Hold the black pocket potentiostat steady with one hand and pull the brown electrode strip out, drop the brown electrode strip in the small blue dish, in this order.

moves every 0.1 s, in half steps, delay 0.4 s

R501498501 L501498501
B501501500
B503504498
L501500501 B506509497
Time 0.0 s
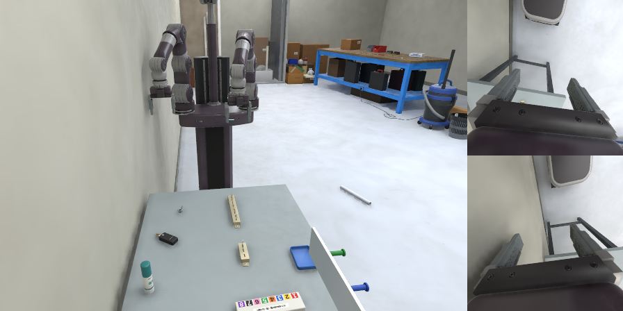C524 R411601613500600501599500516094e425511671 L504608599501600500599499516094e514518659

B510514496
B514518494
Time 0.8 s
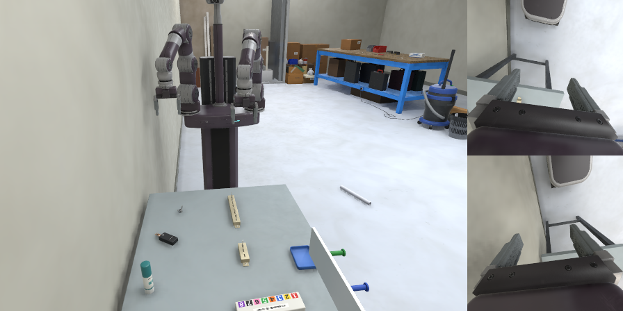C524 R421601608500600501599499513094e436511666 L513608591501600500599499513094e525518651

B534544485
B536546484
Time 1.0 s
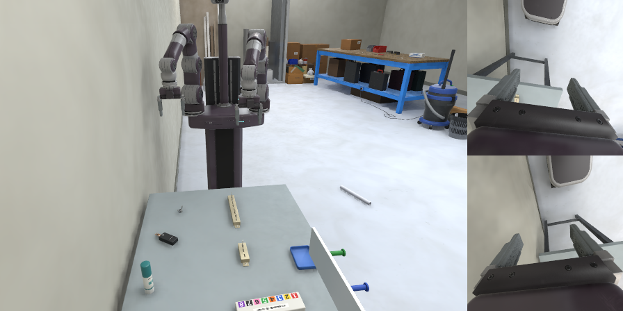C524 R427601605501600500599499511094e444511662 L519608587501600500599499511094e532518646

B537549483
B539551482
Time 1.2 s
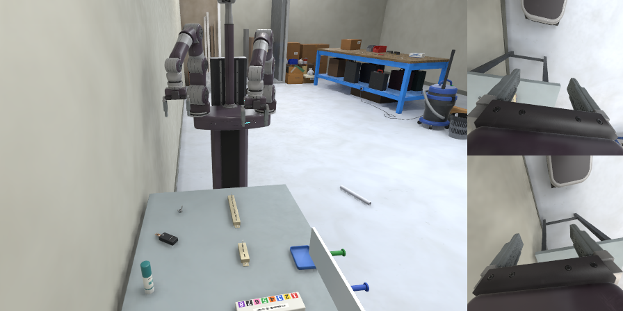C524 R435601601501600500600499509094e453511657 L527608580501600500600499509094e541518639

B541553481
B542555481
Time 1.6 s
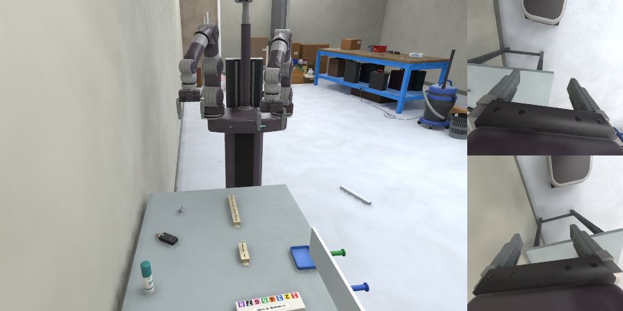C524 R453601589501600500600499504094e474511645 L544608564501600500600499504094e561518622

B546559479
B545559479
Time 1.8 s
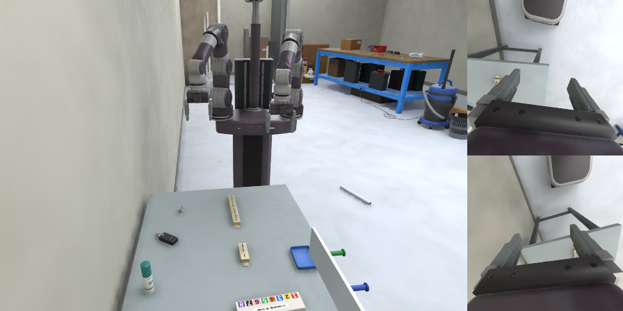C524 R466601581500600500600500501094e486511638 L556608553501600500600499500094e572518613

B546559479
B545558480
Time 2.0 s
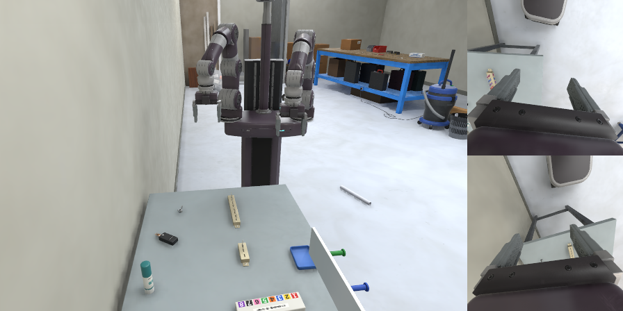C524 R474601575501600500600499498094e498511630 L563608545501600499600499498094e583518602

B544557480
B544557480
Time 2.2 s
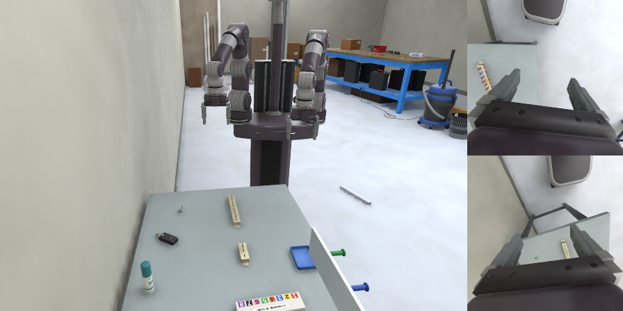C524 R484601567501600500600499495094e510511621 L572608534501600500600499495094e594518591

B544557480
B542555481
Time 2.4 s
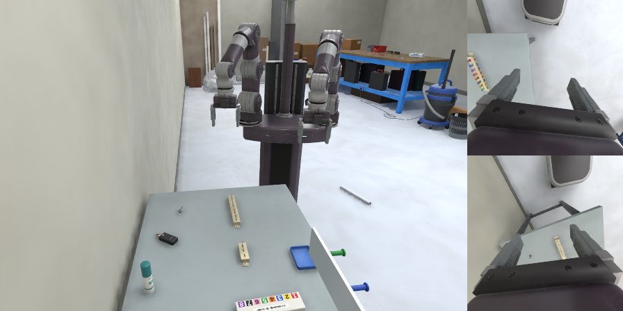C524 R495601559500600501600500492094e522511612 L582608523501600500600499492094e605518579

B541553482
B539550483
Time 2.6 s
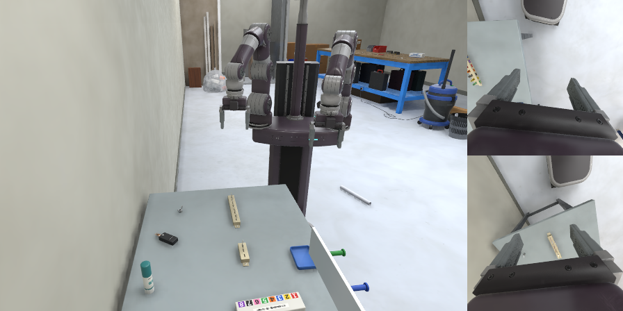C524 R504601551501600500599500489094e533511603 L590608513501600500599499489094e615518567

B537548483
B535546484
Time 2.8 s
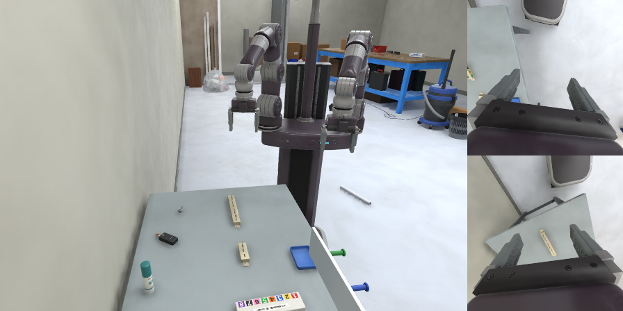C524 R516601540500600501599500485094e543511594 L600608499500600500599499485094e625518556

B532542485
B530539486
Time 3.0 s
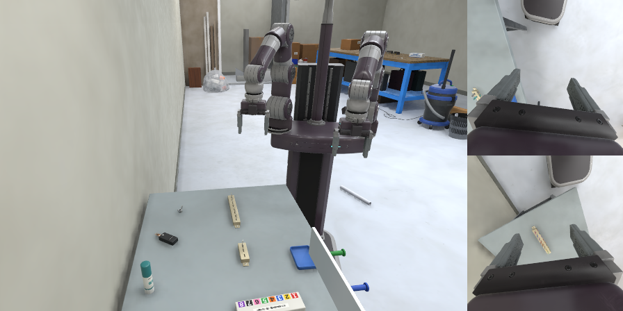C524 R522601535500600501599500483094e553511585 L605608491500600500599499483094e633518545

B527536487
B524532489
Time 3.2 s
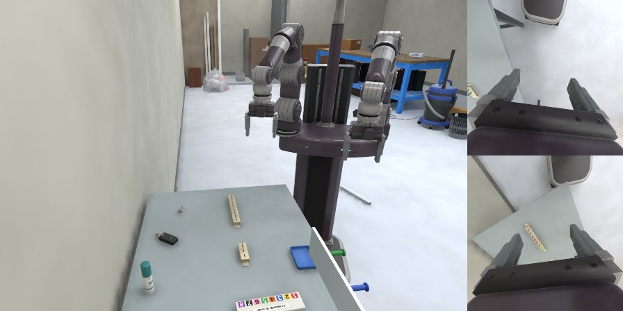C524 R529601527500600501598500481094e561511577 L611608482501600500598499481094e640518535

B522528490
B519524492
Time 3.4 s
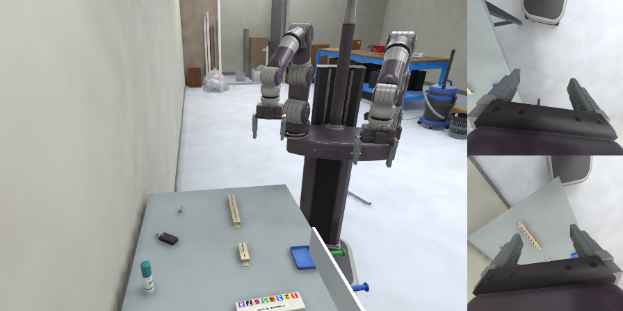C524 R536601520500600500598500478094e568511570 L617608472500600500598499478094e647518526

B515521493
B512516494
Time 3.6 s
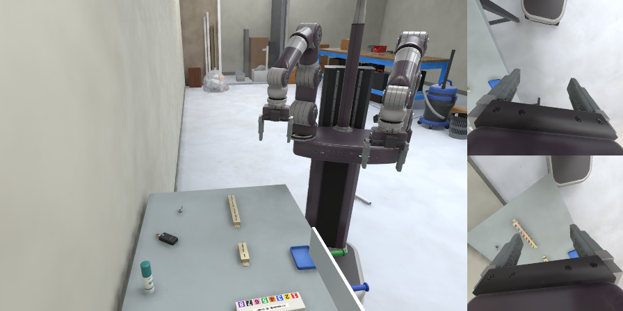C524 R540601516500600501597500477094e574511564 L620608467500600500597499477094e652518519

B509512496
B505507498
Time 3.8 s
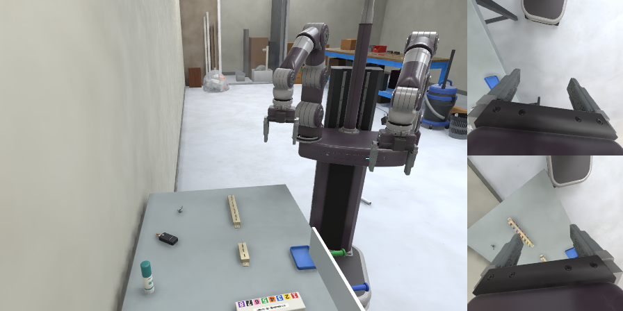C524 R543601511500600501597500476094e578511560 L623608462500600500597499475094e655518513

B503503498
B506501494
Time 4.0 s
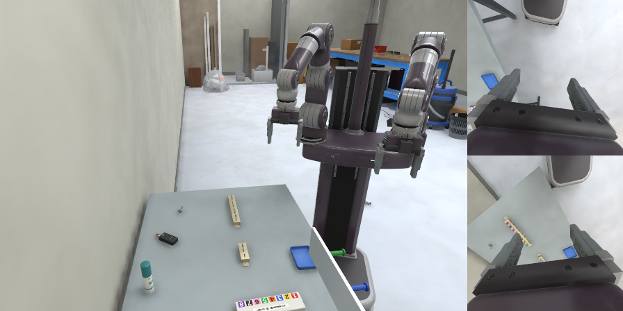C524 R546601509500600501597500475094e581511557 L625608458500600500597500475094e658518510

B514503486
B524505476
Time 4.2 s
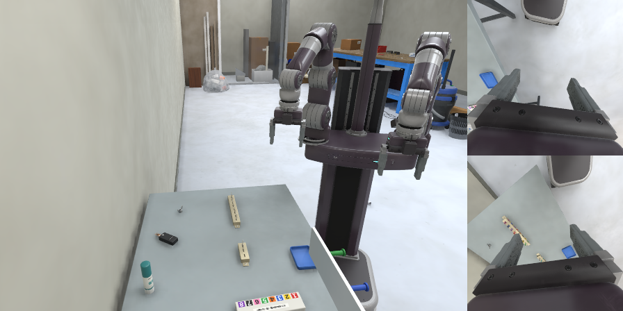C524 R547601507500600501597500475094e583511555 L626608457500600500597500474094e659518508

B534506465
B543507456
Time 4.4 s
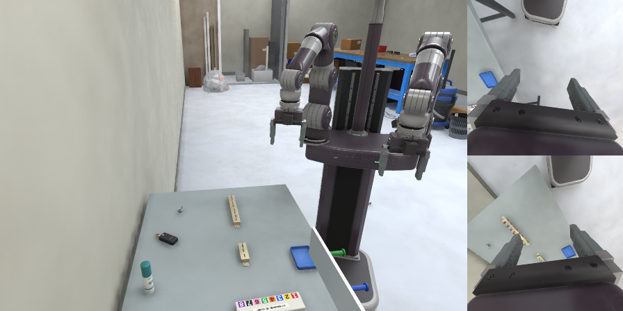C524 R546601508501600500596500473094e583511554 L624608456500600499596499473094e658518506

B551509448
B557510442
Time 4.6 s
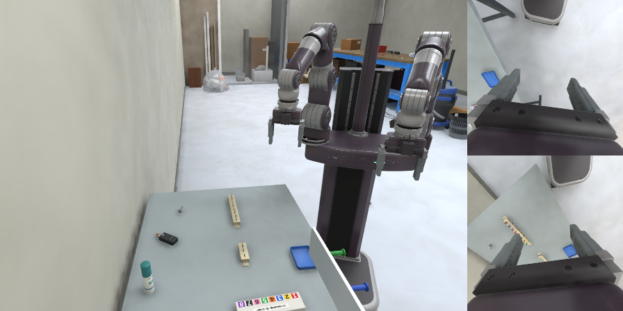C524 R544601506501600500596499471094e582511551 L621608453500600499595499470094e656518501

B562510437
B565510434
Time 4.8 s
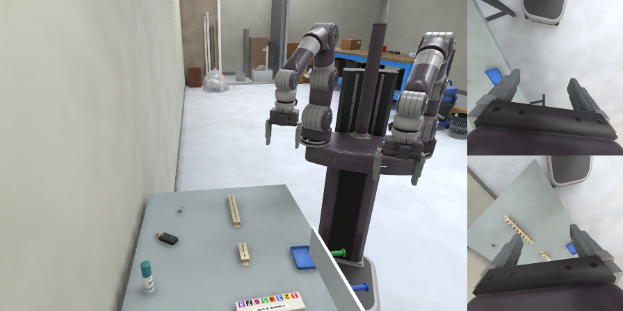C524 R539601501501600500593500463094e581511545 L611608441500600499593499462094e651518490

B567510432
R499500501 B567510432
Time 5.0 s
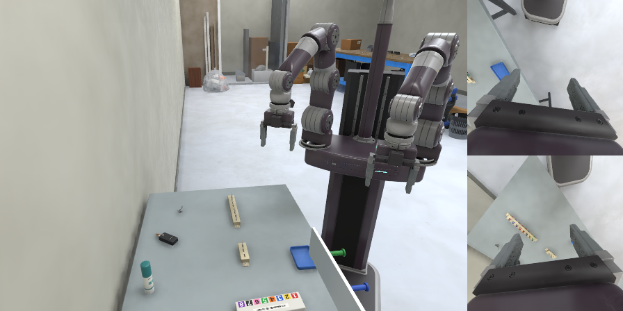C524 R535601498501600500590500456094e579511538 L602608434500600499590499456094e644518477

B565510434
B562510437
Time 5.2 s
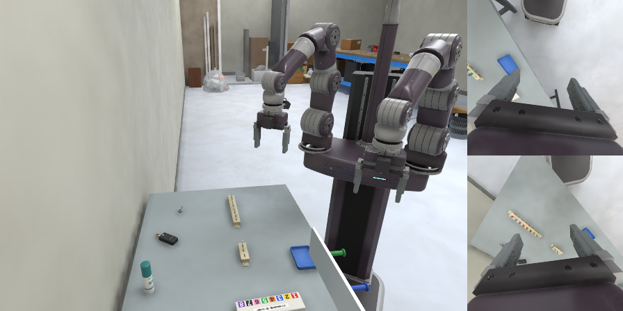C524 R528601494501600500585500448094e575511529 L589608423500600499585499447094e635518462

B557509442
B550508449
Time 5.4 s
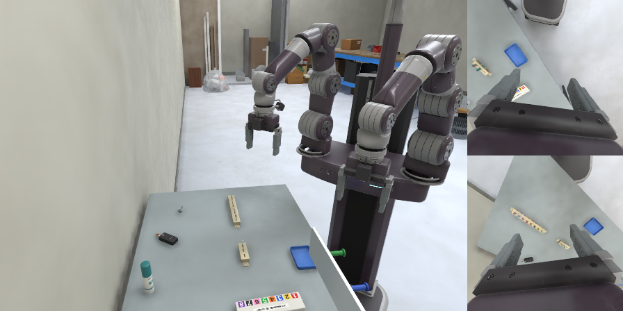C524 R519601491501600500579500439094e571511521 L573608413500600499579499439094e623518448

B542507457
B533506466
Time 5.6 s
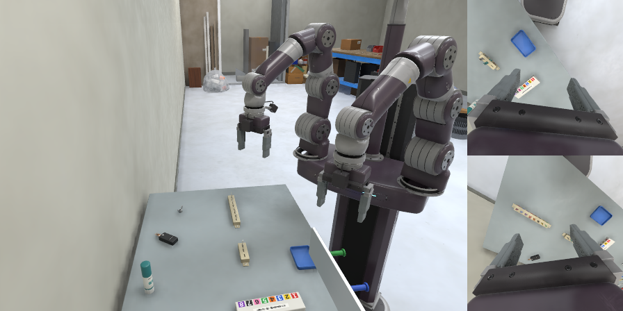C524 R512601488501600500573500432094e566511513 L557608406500600499573499431094e611518435

B524505475
B514503486
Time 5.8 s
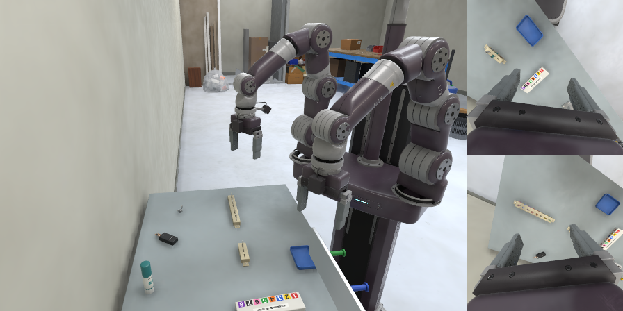C524 R504601487501600500566500425094e562511508 L541608401500600499566499425094e600518427

hold
hold
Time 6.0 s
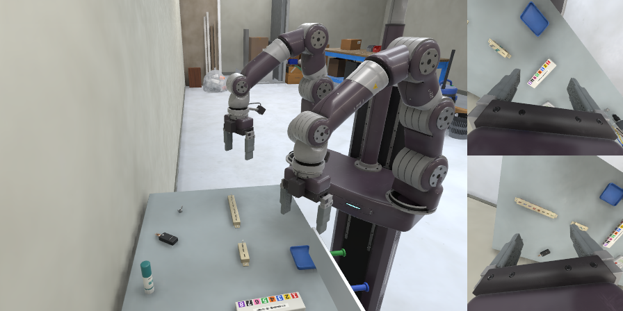C524 R500601486501600500562500422094e559511504 L534608399500600499562499422094e592518421

hold
hold
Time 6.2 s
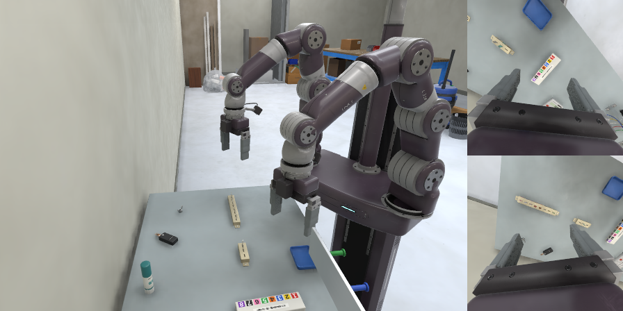C524 R499601486501600500561500421094e557511503 L531608398500600499561499421094e589518419

hold
hold
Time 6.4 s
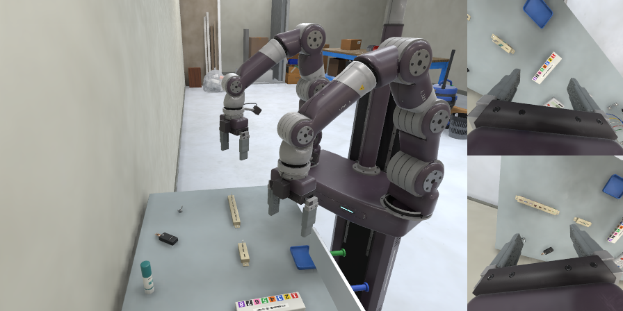C524 R499601487501600500561500421094e557511502 L531608399500600499561499421094e588518419

hold
hold
